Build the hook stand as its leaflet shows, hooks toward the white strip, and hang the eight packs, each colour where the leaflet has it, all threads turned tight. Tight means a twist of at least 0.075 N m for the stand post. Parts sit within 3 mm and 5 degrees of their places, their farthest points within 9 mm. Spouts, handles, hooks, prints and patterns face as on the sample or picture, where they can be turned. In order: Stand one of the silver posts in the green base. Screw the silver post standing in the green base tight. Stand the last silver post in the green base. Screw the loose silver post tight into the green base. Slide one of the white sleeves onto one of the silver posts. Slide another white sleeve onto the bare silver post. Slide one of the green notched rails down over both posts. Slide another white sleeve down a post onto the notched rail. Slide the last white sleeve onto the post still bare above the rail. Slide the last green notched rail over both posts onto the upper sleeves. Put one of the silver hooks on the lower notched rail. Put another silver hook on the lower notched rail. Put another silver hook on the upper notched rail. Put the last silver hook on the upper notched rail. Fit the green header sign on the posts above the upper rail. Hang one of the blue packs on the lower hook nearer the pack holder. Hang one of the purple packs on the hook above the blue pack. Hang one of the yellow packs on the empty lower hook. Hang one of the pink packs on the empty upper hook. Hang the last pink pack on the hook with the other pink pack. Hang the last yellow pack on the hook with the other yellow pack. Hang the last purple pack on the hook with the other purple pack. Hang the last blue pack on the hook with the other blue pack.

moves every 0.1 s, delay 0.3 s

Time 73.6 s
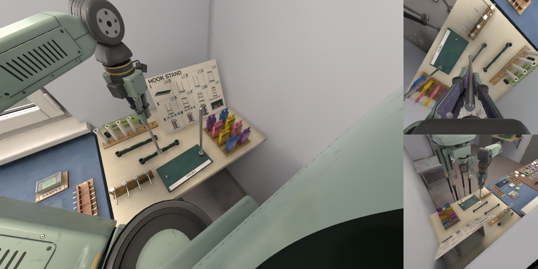C551 R448577334500600501404500529009e408535256

R508500481499480500500e497505490
R507501482500480500500e499502488
R508501482500481500500e503494484
R508500482499481499500e504492483
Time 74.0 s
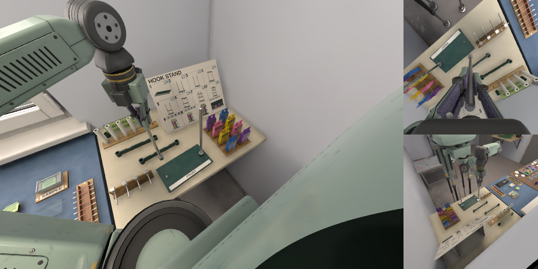C551 R451577326500600501400500501009e407535250

R508501481499481499500e500501488
R508502482500481500500e498505490
R507502482500481500500
R507502482499481500500
